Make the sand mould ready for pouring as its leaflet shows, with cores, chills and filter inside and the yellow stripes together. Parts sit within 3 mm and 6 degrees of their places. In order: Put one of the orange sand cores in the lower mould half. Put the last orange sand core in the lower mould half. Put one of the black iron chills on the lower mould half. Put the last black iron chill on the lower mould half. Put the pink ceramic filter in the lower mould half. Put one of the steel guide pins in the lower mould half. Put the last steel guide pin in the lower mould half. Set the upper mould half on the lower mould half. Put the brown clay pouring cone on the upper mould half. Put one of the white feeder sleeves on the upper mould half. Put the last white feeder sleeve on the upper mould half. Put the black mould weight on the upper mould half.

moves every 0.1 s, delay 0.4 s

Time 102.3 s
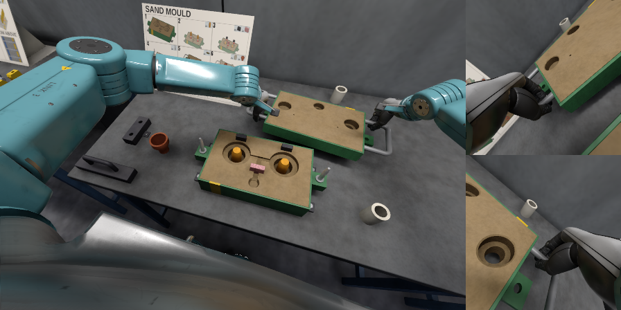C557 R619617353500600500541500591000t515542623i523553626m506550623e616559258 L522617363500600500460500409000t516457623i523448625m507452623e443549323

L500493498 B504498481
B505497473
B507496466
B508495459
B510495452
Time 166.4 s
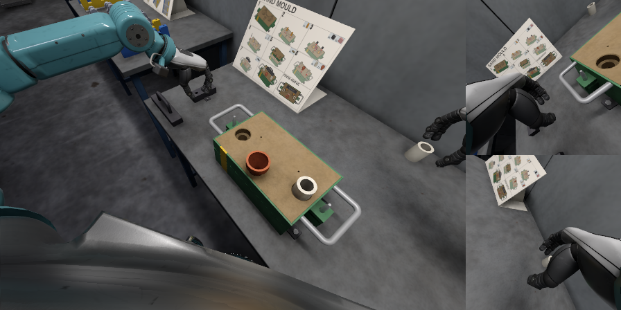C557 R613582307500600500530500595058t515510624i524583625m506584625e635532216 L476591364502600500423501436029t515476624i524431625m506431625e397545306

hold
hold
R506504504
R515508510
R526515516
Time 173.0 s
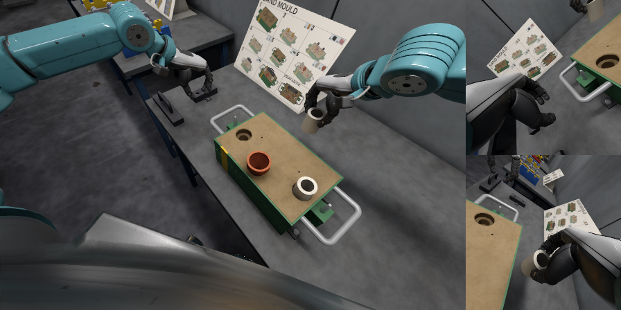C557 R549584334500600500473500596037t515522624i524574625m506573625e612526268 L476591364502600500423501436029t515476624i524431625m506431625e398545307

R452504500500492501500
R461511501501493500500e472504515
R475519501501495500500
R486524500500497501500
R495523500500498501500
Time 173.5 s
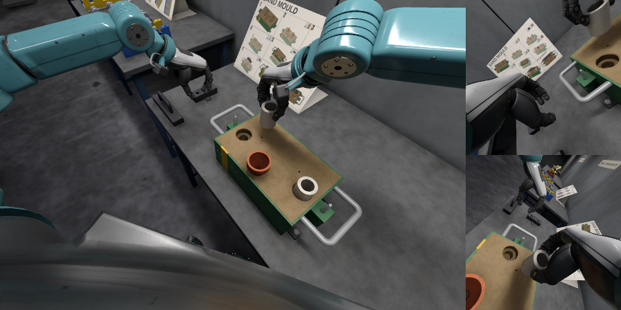C557 R522580334500600499461501592037t515522624i524574625m506573625e597524278 L476591364502600500423501436029t515476624i524431625m506431625e398545307

R499517500
R500509500
hold
hold
hold
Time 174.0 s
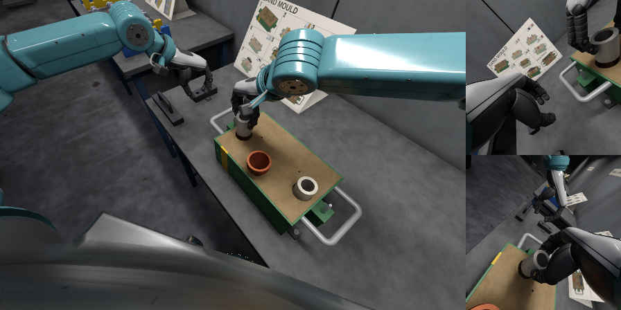C557 R510590334500600500453500589037t515522624i524574625m506573625e588530283 L476590364502600500423501436029t515476624i524431625m506431625e398545307

R501500501
R502500501
R502502501
R501504500
R500506500
R500506500
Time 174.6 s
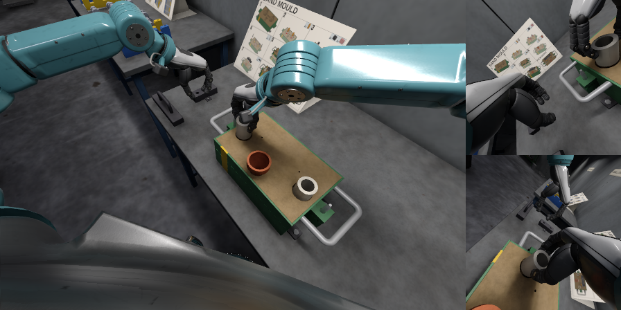C557 R510592335500600500453500588037t515522624i524574625m506573625e588530283 L476590364502600500423501436029t515476624i524431625m506431625e398545307

R500506500
R500506500
R500506500
R500506500
R500505500
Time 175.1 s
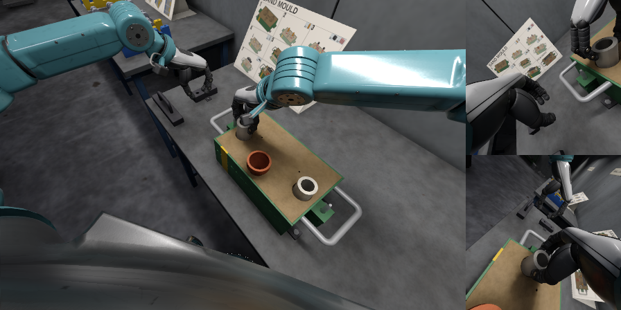C557 R511594335500600500453500588037t515522624i524574625m506573625e588532283 L476590364502600500423501436029t515476624i524431625m506431625e398545307

R500505500
R500504500
R500503500
hold
hold
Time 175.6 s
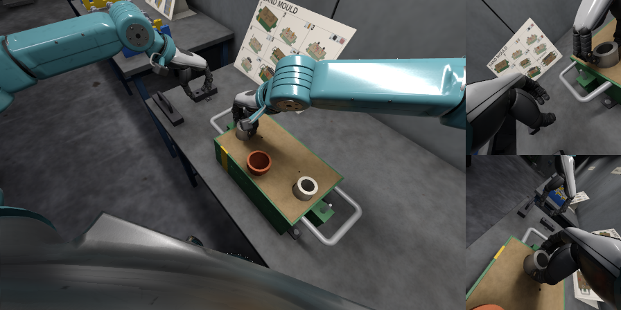C557 R511597335500600500453500589037t515522624i524574625m506573625e588534284 L476590364502600500423501436029t515476624i524431625m506431625e398545307

Rt500510498i500495499m500495499
Rt500500501i500500501m500499500
Rt500499500i500501500m500501500
Rt500499500i500502500m500502500
Rt500499500m500502500
Rt500498500i500503500m500503500
Rt500493500i500506500m500506500
Rt500494500i500504500m500505500
hold
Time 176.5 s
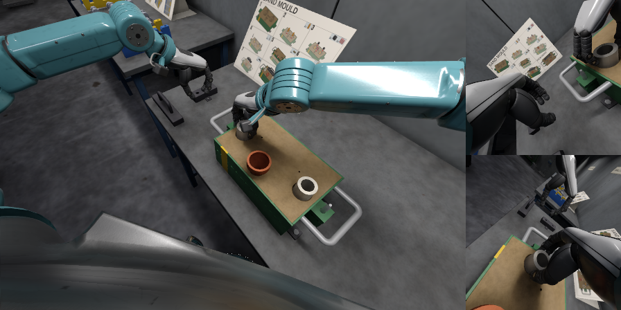C557 R511598335500600500453500589041t515519624i524576625m506575625e588535284 L476591364502600500423501436029t515476624i524431625m506431625e398545307

hold
R500495500 L497501502500499500500
R500486500e501489499 L491503506500498500500
R502478500e502484498 L481505511500497500500
R504474499e505482496 L471508517500495500500
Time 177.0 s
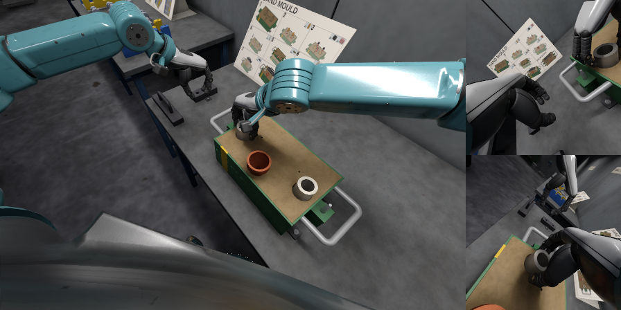C557 R511598335500600500453500588053t515513625i524580625m506581625e588535284 L476590364502600500423501436029t515476624i524431625m506431625e398545307

R514476494 L464509522500493501500
R529481488 L460511525500492501500
R543487483 L458511526500492501500
R550493480 L458511526500491501500
R553497479e544496466 L460512525501491501500
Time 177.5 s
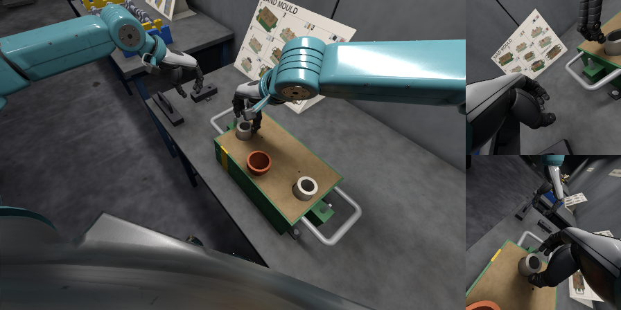C557 R512589334499600500453499589053t515513625i524580625m506581625e589529283 L467593370502600500427501432029t515476624i524431625m506431625e396545305

R553498479e542497462 L462515523501492501500
R553498479e539499459 L467517520500493501500
R553498479e536501456 L476518515500494500500
R553499478e533503453 L486518509500496500500
R553499478e529505451 L493514504
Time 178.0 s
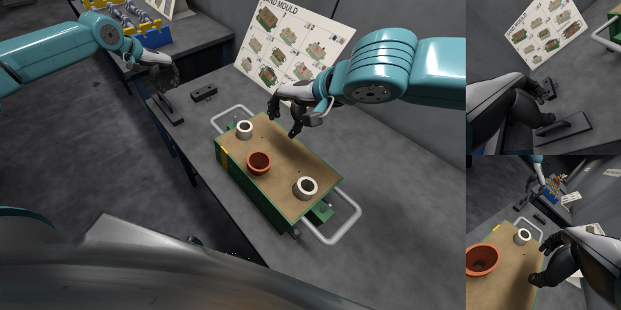C557 R538584324499600501453499589053t515513625i524580625m506581625e613525266 L444600384500600500439500421029t515476624i524431625m506431625e393547303

R553498479e525505449 L498510501
R552498480
R547498481
R540500484
R530499488
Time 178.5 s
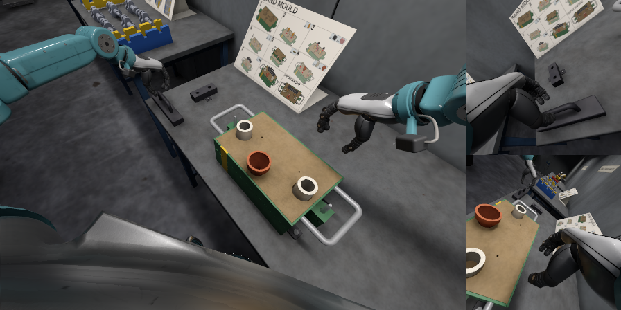C557 R566583313499600500453499588053t515513625i524580625m506581625e630528241 L436608388500600499444500417029t515476624i524431625m506431625e395550304

R521499492
R512500495
hold
R501500500
hold
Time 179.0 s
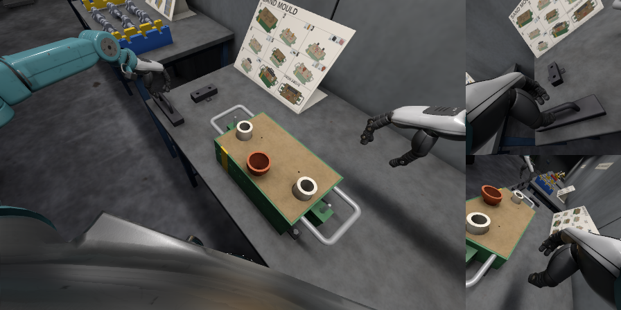C557 R584583306499600500453500588053t515513625i524580625m506581625e635531224 L437609388500600500444500417029t515476624i524431625m506431625e395550304

hold
L500508500
L500516500
L500520499
L500518500
L500515500
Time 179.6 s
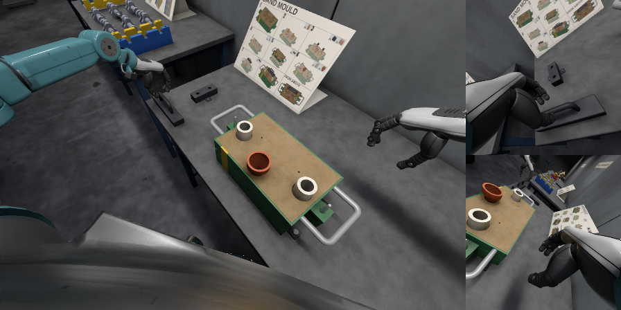C557 R586583305500600500453500588053t515513625i524580625m506581625e635532223 L437609388500600500444500417029t515476624i524431625m506431625e395550304

L500512500
L500508500
hold
hold
Lt500498500i500502500m500502500
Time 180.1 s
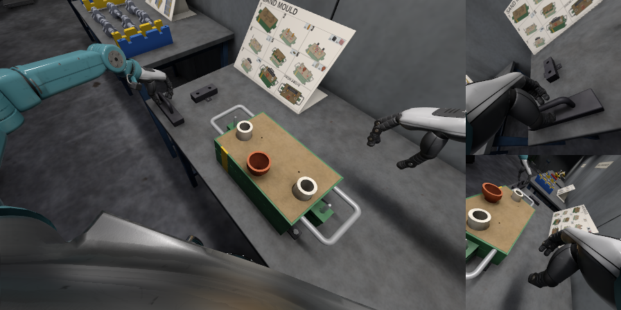C557 R586583305500600500453500588053t515513625i524580625m506581625e635532223 L437618388500600500444500417029t515476624i524431625m506431625e397554304

Lt500496500i500505500m500504500
hold
Lt500496500i500505500m500504500
Lt500497500i500505500m500504500
Lt500497500i500505500m500504500
Lt500497500i500505500m500504500
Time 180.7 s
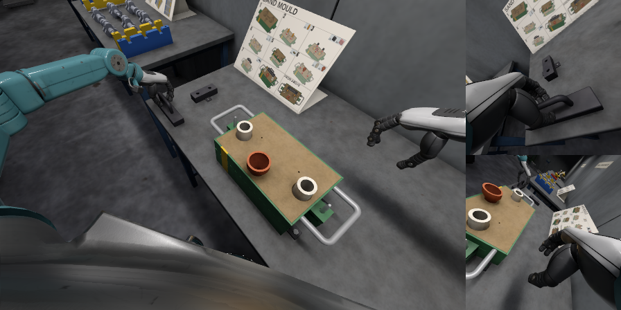C557 R586583305500600500453500588053t515513625i524580625m506581625e635532223 L437619388500600500444500417025t515474624i524433625m506433625e397554304

Lt500497500i500505500m500504500
Lt500497500i500505500m500504500
Lt499496500i500505500m500504500
Li500506500m500504501
Lt500496500m500504500
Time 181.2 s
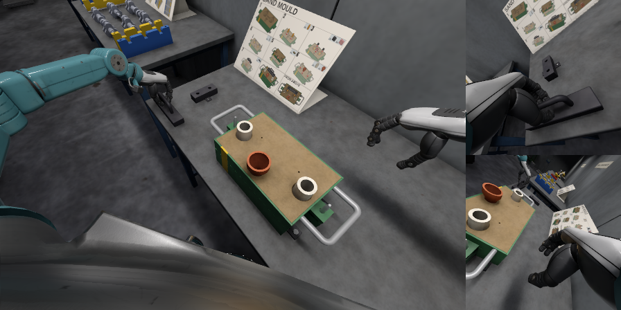C557 R586583305500600500453500588053t515513625i524580625m506581625e635532223 L437619388500600500444500417012t516468624i524442625m506440625e397554304

Lt500496500m500505500
Lt500496500m500504500
Lt500496500
Lt501489496i498508497m499504497
Lt503477490i496515494m499509494
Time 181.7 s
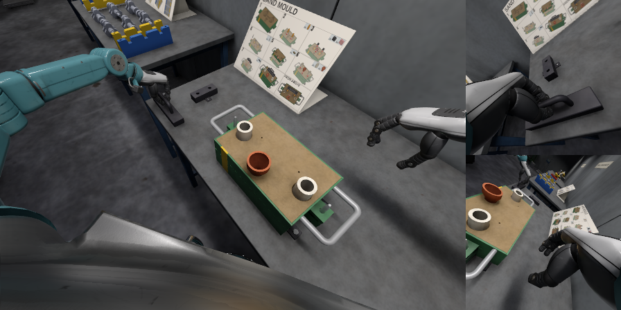C557 R586583305500600500453500588053t515513625i524580625m506581625e635532223 L437619388500600500444500417001t515463624i524448626m506446625e397554304

Lt504473487i495517493m499511493
Lt503480491i495513494m499507496
Lt503477489i494515493m499508495
Lt504474487i495518492m499509495
Lt505470485i494519491m498510494
